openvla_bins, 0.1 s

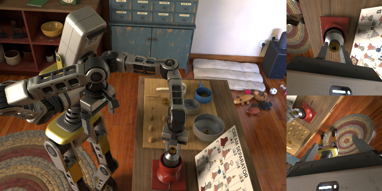R -147 83 969, -4 75 66, -57 52 -63, 110. L 136 246 1313, -3 75 66, 97 19 -16, 38. Base. Camera 2036, 4 -75 -66

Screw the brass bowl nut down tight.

128 128 128 128 128 128 255 128 128 128 128 128 128 57 128 128 128
